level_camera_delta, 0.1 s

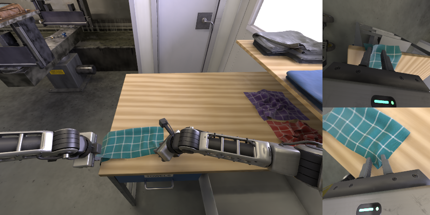R -8 529 278, -44 84 33, 61 0 80, 28. L -259 528 250, -1 96 29, -10 -29 95, 28. Base. Head 0 46. Camera 1357, 0 72 70, 100 0 0

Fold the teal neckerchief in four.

R507484495500500500505 L496486490500504499505 B500500500
